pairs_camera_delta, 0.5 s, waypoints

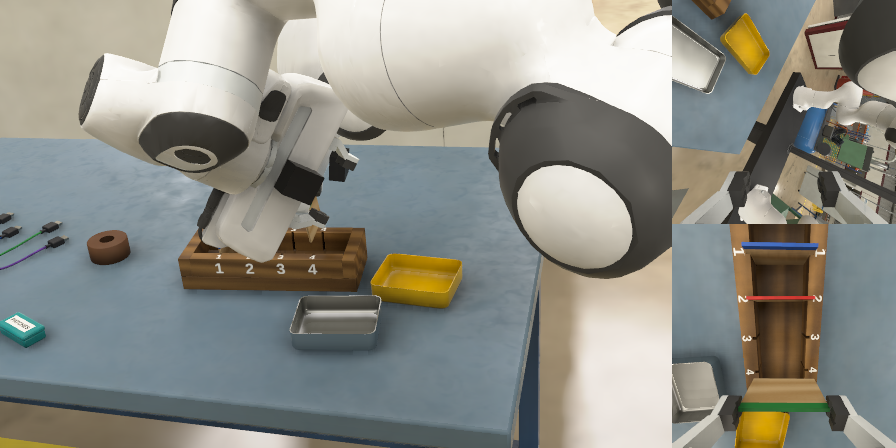R -38 -33 1278, -2 85 52, 18 -51 84, 69. L -6 -38 984, 78 30 55, 45 -88 -16, 57. Camera 665, -10 -89 -45

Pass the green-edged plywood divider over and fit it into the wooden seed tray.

R: position x=+3 y=+9 z=+3 rotation rx=+0.0 ry=-0.1 rz=+0.1 grip=-10 | L: position x=+0 y=+0 z=+0
